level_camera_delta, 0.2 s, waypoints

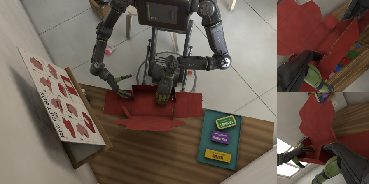R -180 1409 669, 95 29 8, 3 16 -99, 96, tips 15 -12 123, 21 107 124, 4 106 125, -13 107 121, -28 104 103. L 1 1462 629, -2 100 -5, 40 5 91, 96, tips 16 8 122, 21 -106 124, 4 -105 125, -13 -106 122, -28 -103 103. Base. Camera 2315, -9 91 40, 100 9 0

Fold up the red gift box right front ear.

R525500515502467504500t500500500i500500500m500500500r500500500l500501500 L503510504505500498488t500500500i500500500m499509503r500500500l500498500 B500500501
